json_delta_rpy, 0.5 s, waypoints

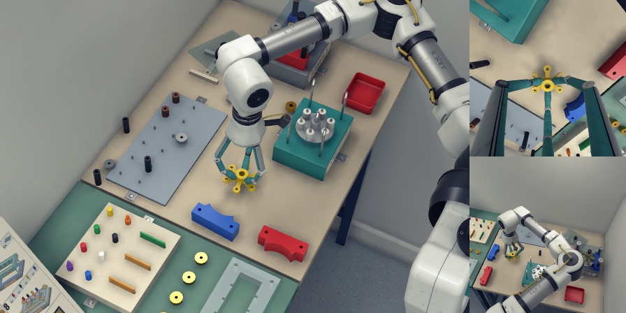R 517 -111 38, 0 0 -100, -21 98 0, 22, tips 0 -17 198, 14 8 199, -15 9 199. Base. Camera 48 793 1439, 29 -53 -80, -85 -52 4

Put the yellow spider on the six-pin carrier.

{"arm": {"position": {"x": -12.7, "y": -31.1, "z": 128.6}, "rotation": {"roll": -0.1, "pitch": 0.2, "yaw": 0.6}, "grip": 0.04, "thumb": {"thumb_x": 0.0, "thumb_y": 12.5, "thumb_z": -4.0}, "index": {"index_x": -16.6, "index_y": -9.5, "index_z": -7.0}, "middle": {"middle_x": 17.1, "middle_y": -9.1, "middle_z": -6.1}}, "base": {"forward": 0.0, "left": -0.3, "turn_left": 0.0}}
